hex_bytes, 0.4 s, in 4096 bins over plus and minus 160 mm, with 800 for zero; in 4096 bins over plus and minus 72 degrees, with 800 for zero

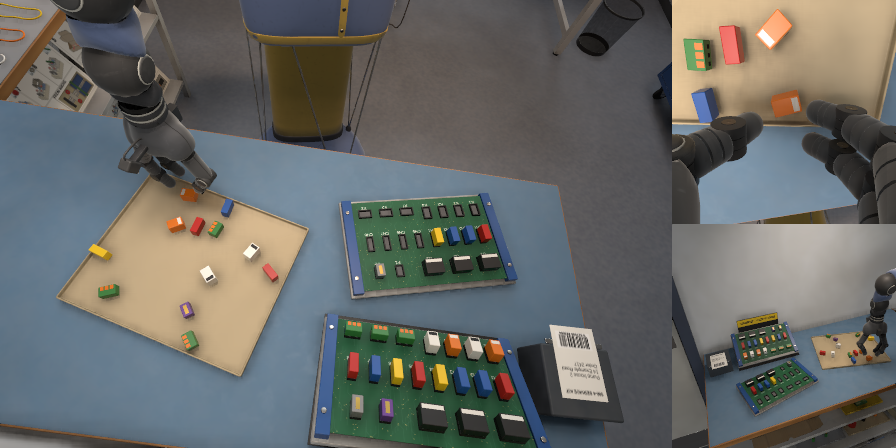R -242 588 366, 1 100 0, -92 1 39, 34, tips 0 -29 177, 15 28 178, -15 27 178. Camera 657, 8 90 43, 100 -9 0

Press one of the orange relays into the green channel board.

800824813800800801C67800800800800800800800800800
